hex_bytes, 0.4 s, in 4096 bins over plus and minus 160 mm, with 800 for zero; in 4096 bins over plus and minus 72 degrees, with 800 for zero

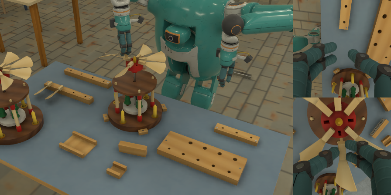R -87 620 1156, 3 100 -6, 33 -7 -94, 8, tips 0 -12 145, 12 12 146, -12 13 146. L 293 691 1051, 4 100 8, -44 9 -89, 18, tips 0 18 145, 12 -17 146, -12 -16 146. Base. Camera 1709, 0 59 81, 100 0 0

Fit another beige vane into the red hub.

8207F587F8097FB801FFF800800800800800800800800800800800800800800800DC6800800800800800800800800800800800800
